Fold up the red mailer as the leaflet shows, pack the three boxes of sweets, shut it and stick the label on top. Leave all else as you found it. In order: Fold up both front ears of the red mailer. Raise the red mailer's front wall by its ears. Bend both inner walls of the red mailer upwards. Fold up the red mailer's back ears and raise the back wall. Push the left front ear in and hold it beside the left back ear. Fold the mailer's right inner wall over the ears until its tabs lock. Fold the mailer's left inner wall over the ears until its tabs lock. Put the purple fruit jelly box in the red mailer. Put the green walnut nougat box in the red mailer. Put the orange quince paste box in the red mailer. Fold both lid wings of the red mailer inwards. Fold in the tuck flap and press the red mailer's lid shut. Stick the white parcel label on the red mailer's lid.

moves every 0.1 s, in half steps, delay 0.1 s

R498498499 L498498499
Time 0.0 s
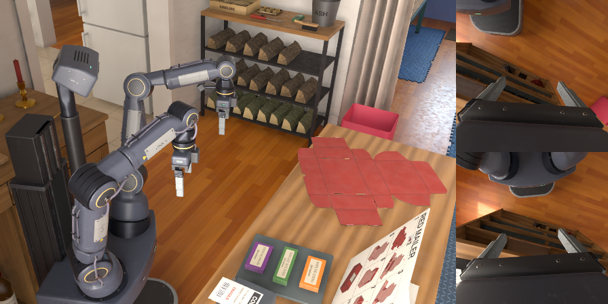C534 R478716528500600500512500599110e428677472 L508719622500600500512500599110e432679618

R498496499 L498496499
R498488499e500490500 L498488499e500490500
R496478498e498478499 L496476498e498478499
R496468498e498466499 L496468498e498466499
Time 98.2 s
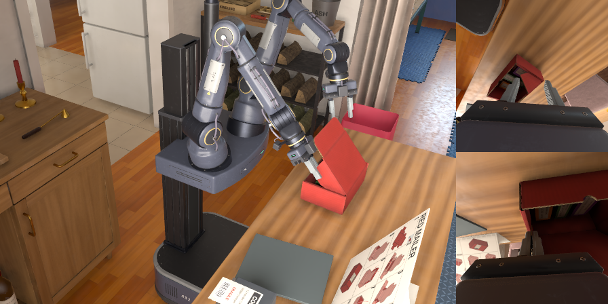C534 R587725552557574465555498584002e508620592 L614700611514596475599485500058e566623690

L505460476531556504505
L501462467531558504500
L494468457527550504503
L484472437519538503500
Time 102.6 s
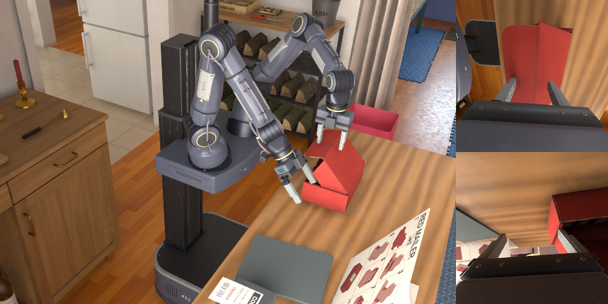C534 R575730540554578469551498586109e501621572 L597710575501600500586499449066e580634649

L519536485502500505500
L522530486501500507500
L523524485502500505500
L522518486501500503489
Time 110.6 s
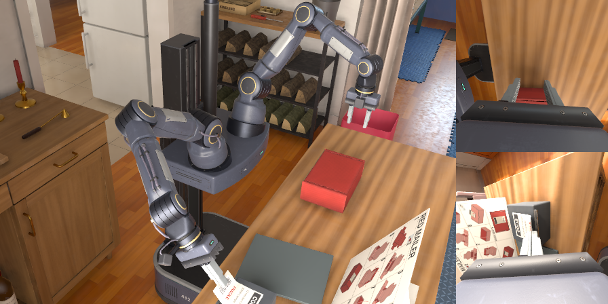C534 R511723440559574469435567535000e447661529 L631713621499600501586501449050e584631679

R516434494e523474502
R512432497e522474504
R513434502e519476507
R522460524e510472516
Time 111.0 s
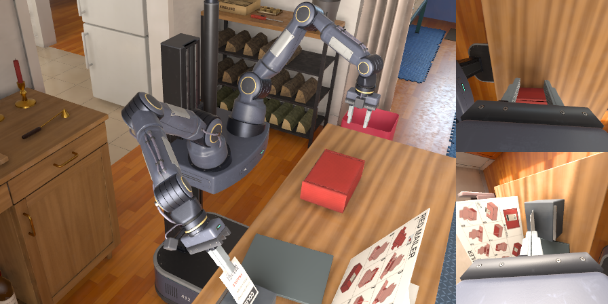C534 R514709439559574469435567536000e452655530 L631713621499600501586501449050e584631679

R535482551e506462529
R549496577e506450543
R562496592e511444550
R570496603e518440554
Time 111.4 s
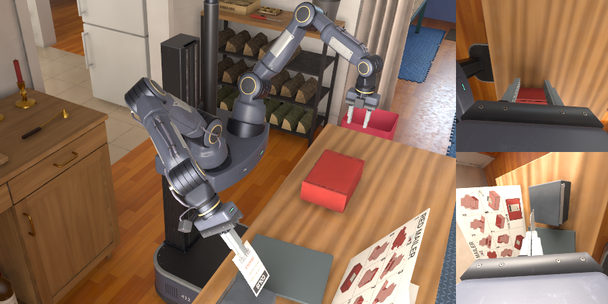C534 R524707453559574469435567535000e453645539 L631713621499600501586501449050e584631679

R571498606e526442555
R572498608e534444557 L499500502
R573498611e541446558
R573496611e547450559
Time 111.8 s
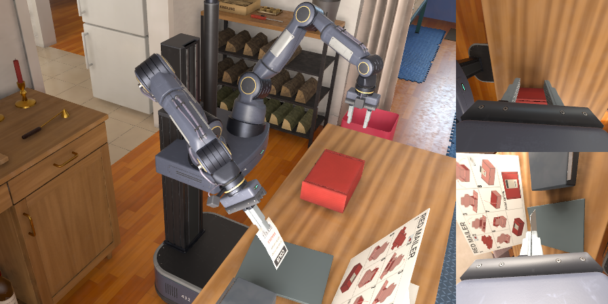C534 R540707476559574468435567535000e460633551 L632713621499600501586501449050e584631678

R569496605e551454559
R554498584
R540498564
R533498552
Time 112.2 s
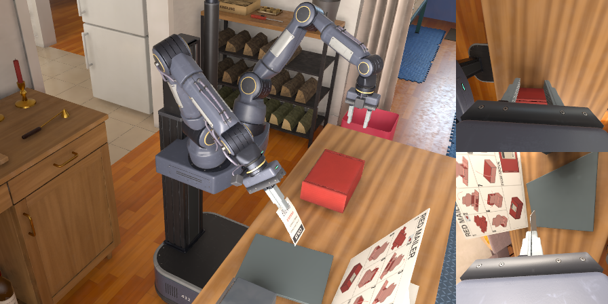C534 R552707494559574468435567535000e471625562 L632713621499600501586501449050e584631678

R531498551
R541496567
R554494584
R565494599
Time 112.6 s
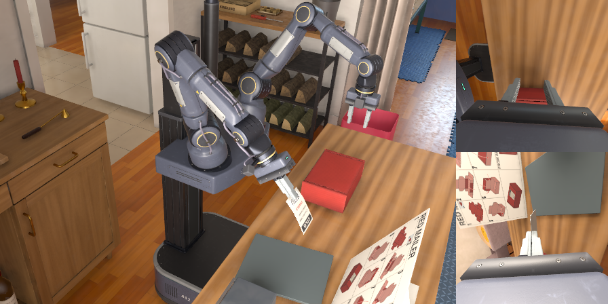C534 R561707508559574468435567535000e470624564 L631713621499600501586501449050e584631678

R572496608
R572496608
R573496611
R572496608
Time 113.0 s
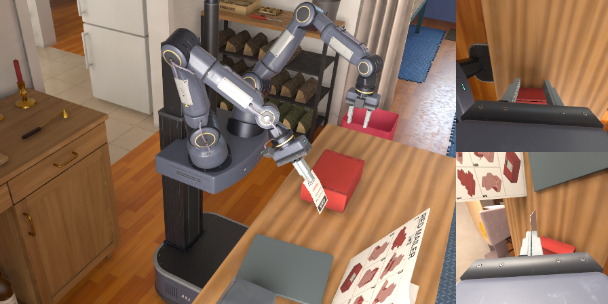C534 R577707530559574469434567535000e477622565 L632713621499600501586501449050e584631678

R572498608e572484535
R570498608
R570496608
R565498599
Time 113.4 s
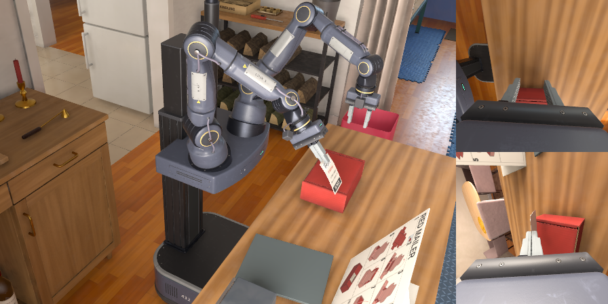C534 R593707554559574468435567535000e493619574 L632713621499600501586501449050e584631678

R559498589
R551498578
R541498562
R525498541
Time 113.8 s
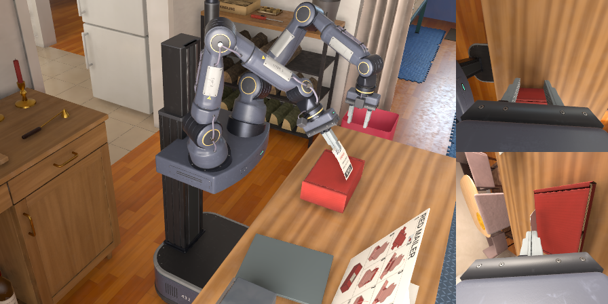C534 R604706571559574468435567535000e504619584 L632713621499600500586501449050e584631679

R507498517
R500498504
hold
hold
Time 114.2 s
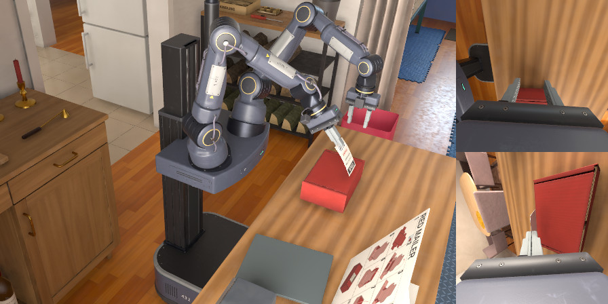C534 R606706573559574469435567535000e506620585 L632713621499600500586501449050e584631679

hold
R496500498
R495500496
hold
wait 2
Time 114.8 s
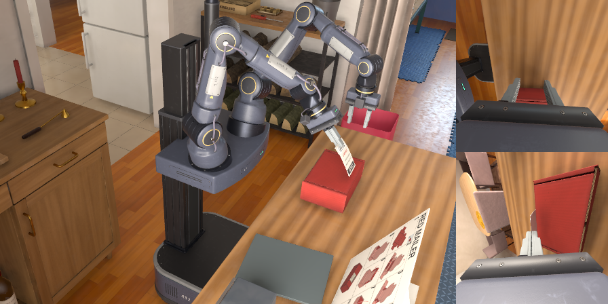C534 R605707572559574469435567535000e506620585 L632713621499600500586501449050e584631679

R495522502500502500500
R488544505497502501500
R480550513
R472546515
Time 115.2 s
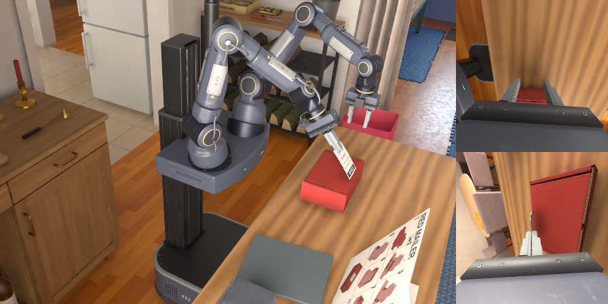C534 R604713573559574467435567535000e509620590 L632713621499600500586501449050e584631679

R468548515e513506555
R471548513e518510569
R479546512
R485540508500500500512
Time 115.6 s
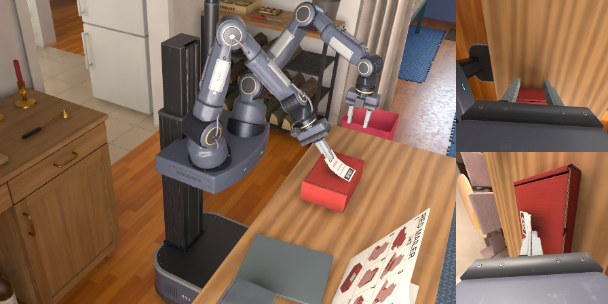C534 R599723576559574467435567535000e512622605 L632713621499600500586501449050e584631678

R491522505
R495508502
hold
hold
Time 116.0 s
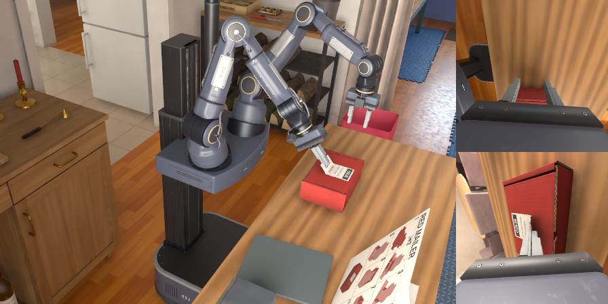C534 R597728577559574467435567535005e514625612 L632713621499600500586501449050e584631678

R496498498
R496496500
R483482507
R471466515
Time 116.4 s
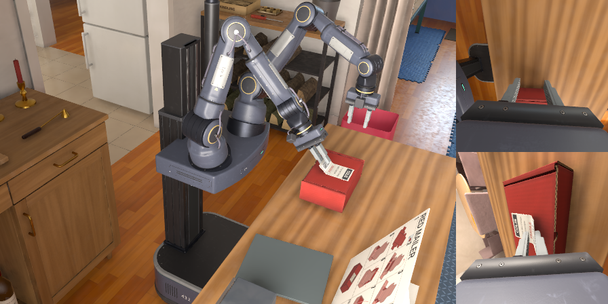C534 R597727577559574467435567535012e512623609 L632713621499600500586501449050e584631679

R465458516
R468464515
R480478510
R492492503
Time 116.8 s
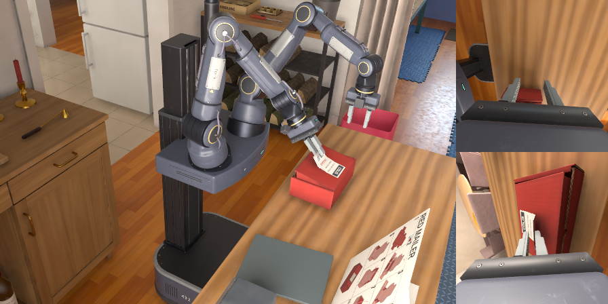C534 R591719581559574467435567535012e502619599 L632713621499600500586501449050e584631679

hold
hold
hold
hold
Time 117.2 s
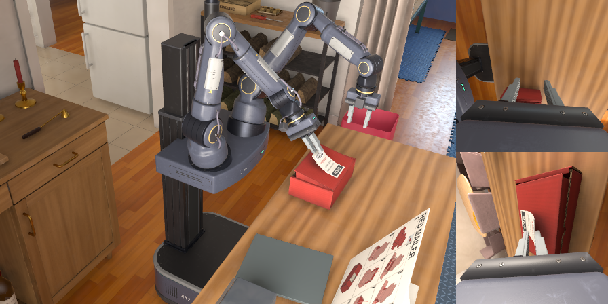C534 R590719581559574467435567535012e502619598 L632713621499600500586501449050e584631678

R486498506500500500503
R478498514504500502506
R487500509520498510500
R503504499537494520510e504500395
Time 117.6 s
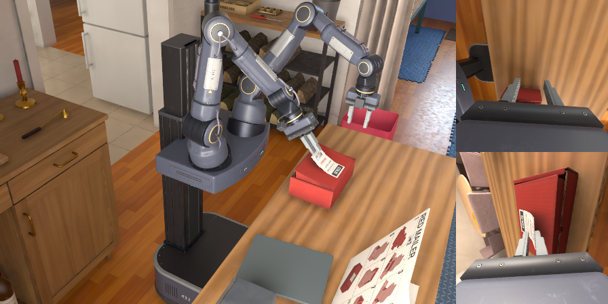C534 R588719583558576469434565537017e500618593 L632713621499600500586501449050e584631678

R513504491546492525500
R512502493546492525505e518514409
R512498495548492526500e525516426
R512498499548490526504
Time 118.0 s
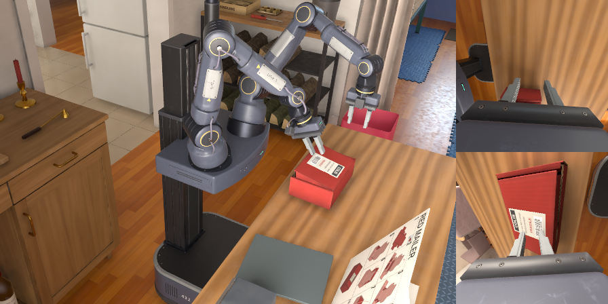C534 R591720581543590499422538550027e503621572 L632713621499600500586501449050e584631679

R512498497548490526500
R513498495548492526500
R508496497534494517500
hold
